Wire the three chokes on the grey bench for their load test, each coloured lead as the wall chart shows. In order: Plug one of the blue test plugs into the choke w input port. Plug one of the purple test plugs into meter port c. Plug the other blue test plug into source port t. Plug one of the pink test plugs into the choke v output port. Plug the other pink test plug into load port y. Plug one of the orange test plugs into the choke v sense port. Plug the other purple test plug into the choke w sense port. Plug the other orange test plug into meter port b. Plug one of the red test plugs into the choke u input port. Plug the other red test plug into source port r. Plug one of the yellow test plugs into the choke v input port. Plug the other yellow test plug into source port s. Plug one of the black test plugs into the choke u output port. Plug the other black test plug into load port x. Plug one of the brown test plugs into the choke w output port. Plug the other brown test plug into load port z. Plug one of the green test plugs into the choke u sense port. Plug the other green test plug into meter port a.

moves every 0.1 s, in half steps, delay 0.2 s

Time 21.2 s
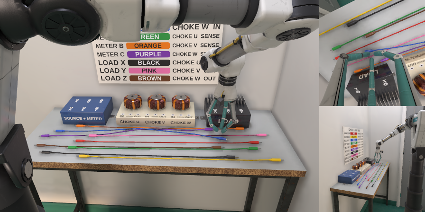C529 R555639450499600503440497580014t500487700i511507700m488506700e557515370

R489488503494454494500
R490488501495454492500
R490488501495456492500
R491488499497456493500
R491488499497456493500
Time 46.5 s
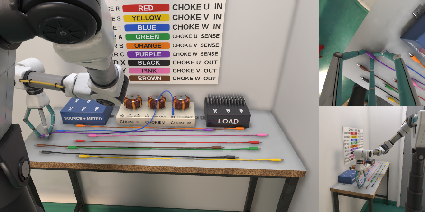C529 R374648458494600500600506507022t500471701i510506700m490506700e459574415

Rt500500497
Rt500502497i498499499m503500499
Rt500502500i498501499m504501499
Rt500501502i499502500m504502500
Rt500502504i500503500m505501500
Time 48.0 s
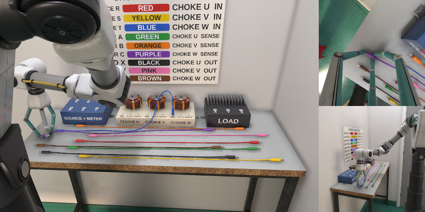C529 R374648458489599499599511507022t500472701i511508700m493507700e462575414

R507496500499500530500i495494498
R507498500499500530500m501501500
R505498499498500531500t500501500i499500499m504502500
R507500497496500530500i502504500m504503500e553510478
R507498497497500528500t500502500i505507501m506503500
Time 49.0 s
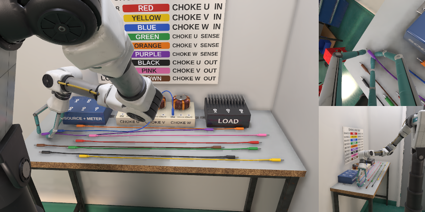C529 R375647458447585496585553506023t500472700i512509700m494507700e484582404

hold
R497498498500500500500
R499498497500500500500
R499500497500500512500
R503502499499500525500
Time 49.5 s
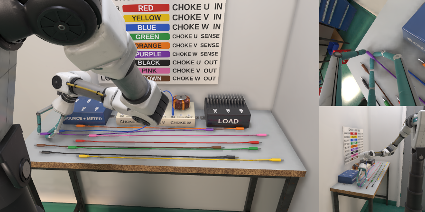C529 R375647458439579496579561505021t500471699i510506699m491505700e488583401

R505504499497500533500
R507502500497500533500
R504502500498500522500
R501500498500500512500
hold
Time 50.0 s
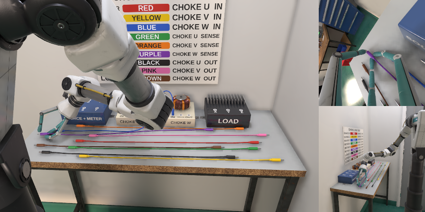C529 R375647459426567494567574504021t500471699i510506699m491505700e492584396

hold
hold
Rt500512500i498498500m502499500
Rt500511501
Rt500512500i498499500
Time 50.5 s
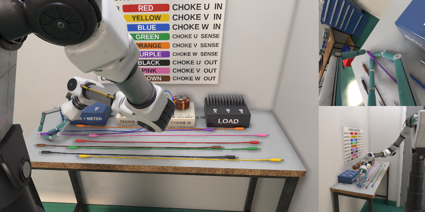C529 R375647458424565494564576505021t500471699i510506699m491505700e492584396

Rt500506500i497499500
Ri496499500m502498499
Rt500505499i495498499m503498498
Rt500506499i495498499m504497498
Rt500507498i495497498m505497498
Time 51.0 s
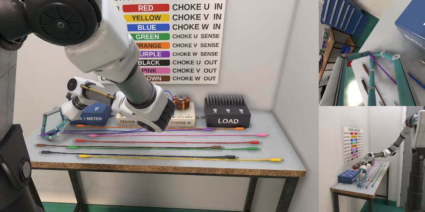C529 R375647458424565494564576504010t500485700i508505700m491505700e492584396

Rt500507498i495496497m506497498
Ri496495496m507497498
hold
hold
hold
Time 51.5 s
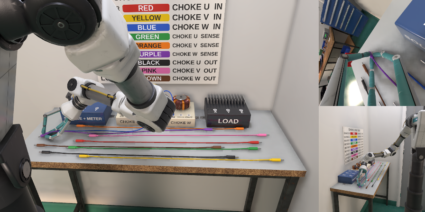C529 R375647458424565494564576504008t500488699i508505699m492505699e492584396

R498482499t500501499i499500500m501498499
R500468500t500506498i494497498m507495497
R502450504502496497500t500511496i488493495m512492494
R508440507502488492500t500513495i485491493m516490493
R516434516502480485500t500512496
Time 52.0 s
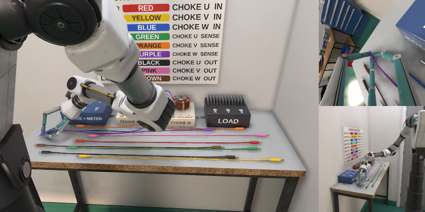C529 R375644459424565495564576504008t500488699i509505699m493505699e493584396

R521432524503472479500
R525430529506468474500i486491494m514490494
R527430530507466472500
R530434532510464471500
R533438534512464472500
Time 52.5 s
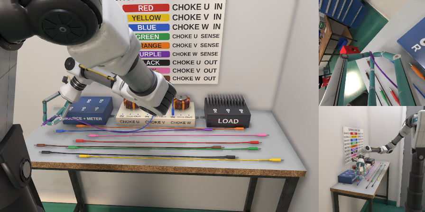C529 R379632462433573486571568517006t500489699i508505698m494505699e493576407

R539448537512464472500
R542456539514464473500
R544460543515464474500
R544464543517464475500
R548466545517464475500
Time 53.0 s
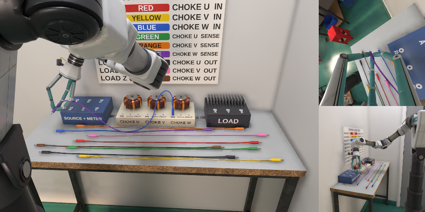C529 R389620470455586478576550542006t500489699i508505699m494505699e487563422

R549468543519464476500e487444537
R549466543521464477500
R550466541522464478500
R551468540523464481500
R551468540525464482500
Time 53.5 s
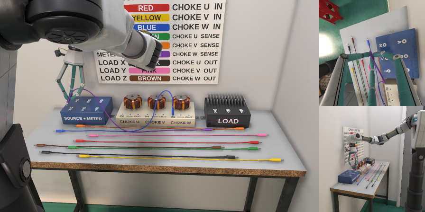C529 R403613481479596481566528570006t500489699i508505699m494505699e484549431

R550468541526464483500
R549468539526466483500i486490494
R549470539525466485500
R550474537526464488500
R545484538528464489500
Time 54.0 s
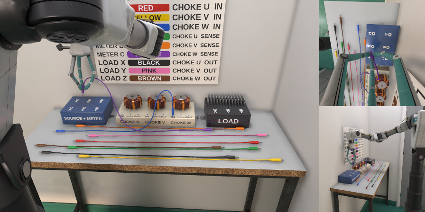C529 R414608491494600495549507587006t500489699i508505699m494505699e487543433

R539498537529464490500
R523520535528464491500i486492494
R514540532527466493500
R505554526524470495500
R504558521520476498500e516522484
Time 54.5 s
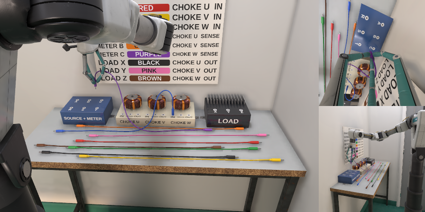C529 R424607502501599517521483596006t500489699i508505699m494505699e495542431

R502554513513486498500e510518487
R499544506507492500500
R497526501
hold
R498502496502500501500
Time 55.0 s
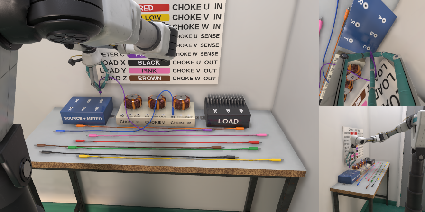C529 R425619506500596528507472596006t500489699i508505699m494505699e496546428

hold
hold
hold
R497508498495500497500
R497516498489502496500t500515494i482489492m518488491
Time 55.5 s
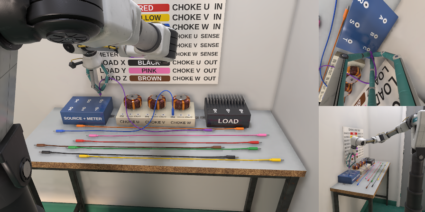C529 R425620506499596528507472596006t500489699i508505698m494505699e497546428

R496518500489502496500t500516494i481489492m519488491
R497512501i481489491
R499508497
R501506498
R501508498
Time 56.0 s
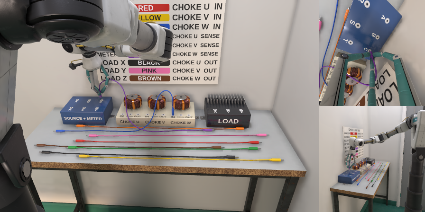C529 R425623506502597523507477597005t500489699i507505698m494505699e493547429

R498510499
hold
hold
hold
R499504497
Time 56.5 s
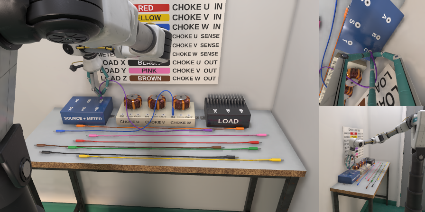C529 R425625506502597523507477597005t500489698i507505698m494505699e493547429

R499506497
hold
hold
hold
R499506495t500516494i480487491m520486490
